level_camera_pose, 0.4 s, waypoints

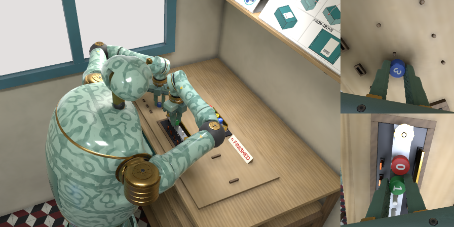R 49 1004 1109, 0 100 -1, 72 1 70, 22. L -25 1050 1283, 0 100 -1, 97 0 -26, 22. Base. Camera 1080, 2 65 76, 100 -2 0
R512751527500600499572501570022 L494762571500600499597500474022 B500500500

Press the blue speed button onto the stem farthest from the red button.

R512751527500600499570501571032 L494763571500600499597500474000
